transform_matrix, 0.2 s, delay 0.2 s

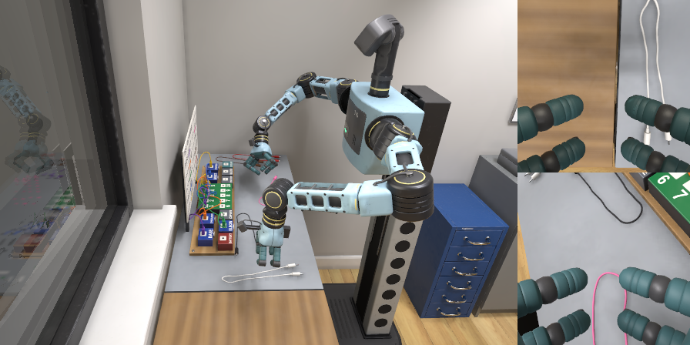R 414 -153 111, 5 73 -68, 85 -38 -35, 20, tips 19 -18 109, 19 18 109, -19 18 110, -19 -18 109. L 435 379 135, 12 0 -99, 0 -100 0, 27, tips 19 22 109, 19 -21 109, -19 -22 109, -19 21 109. Base. Camera 524 1174 854, -7 -87 -48, -100 6 4
right matrix: 0.518 0.854 0.047 0.414 0.565 -0.383 0.731 -0.153 0.642 -0.352 -0.681 0.111; gripper: 0.020; thumb: 0.019 -0.018 0.109; index: 0.019 0.018 0.109; middle: -0.019 0.018 0.110; ring: -0.019 -0.018 0.109
left matrix: 0.993 0.003 0.120 0.435 0.003 -1.000 0.000 0.379 0.120 0.000 -0.993 0.135; gripper: 0.027; thumb: 0.019 0.022 0.109; index: 0.019 -0.021 0.109; middle: -0.019 -0.022 0.109; ring: -0.019 0.021 0.109
base: 0.000 0.000 0.000

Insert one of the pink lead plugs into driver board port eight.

right matrix: 0.472 0.875 -0.108 0.363 0.853 -0.422 0.307 -0.232 0.223 -0.238 -0.945 0.080; thumb: 0.019 -0.019 0.109; index: 0.019 0.019 0.109; middle: -0.019 0.018 0.109
left matrix: 0.993 0.003 0.120 0.435 0.003 -1.000 0.000 0.380 0.120 0.001 -0.993 0.135
